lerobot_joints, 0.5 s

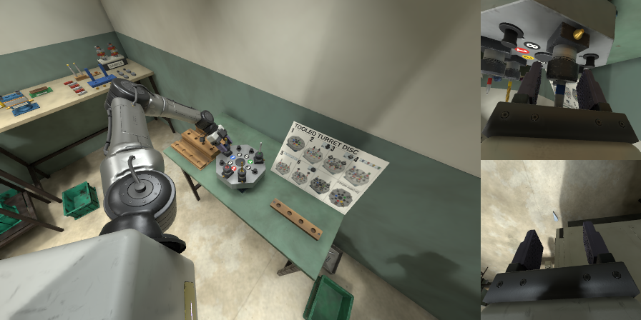R joints 113 89 -95 132 102 -103 6, 322 -411 401, 0 0 -100, 62 -79 0, 61. L joints 74 107 -117 87 155 -44 77, 255 662 147, 50 -40 -77, 62 78 0, 53. Torso joints 430. Base. Head 75 52. Camera 179 73 767, 16 60 -78, 97 -25 0
{"right_j1.pos": 112.9, "right_j2.pos": 89.3, "right_j3.pos": -94.8, "right_j4.pos": 131.9, "right_j5.pos": 102.5, "right_j6.pos": -103.1, "right_j7.pos": 6.0, "right_grip.pos": 64, "left_j1.pos": 74.2, "left_j2.pos": 107.0, "left_j3.pos": -116.7, "left_j4.pos": 86.9, "left_j5.pos": 154.8, "left_j6.pos": -43.7, "left_j7.pos": 76.7, "left_grip.pos": 57, "t1.pos": 429.7, "forward.pos": 0.0, "left.pos": 0.0, "turn_left.pos": 0.0, "pan.pos": 75.3, "tilt.pos": 51.5}

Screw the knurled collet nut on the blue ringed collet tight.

{"right_j1.pos": 112.9, "right_j2.pos": 89.3, "right_j3.pos": -94.8, "right_j4.pos": 131.8, "right_j5.pos": 102.5, "right_j6.pos": -103.1, "right_j7.pos": 5.9, "right_grip.pos": 64, "left_j1.pos": 75.2, "left_j2.pos": 100.1, "left_j3.pos": -117.0, "left_j4.pos": 76.3, "left_j5.pos": 150.9, "left_j6.pos": -63.3, "left_j7.pos": 59.7, "left_grip.pos": 14, "t1.pos": 429.7, "forward.pos": 0.0, "left.pos": 0.0, "turn_left.pos": 0.0, "pan.pos": 75.3, "tilt.pos": 51.5}
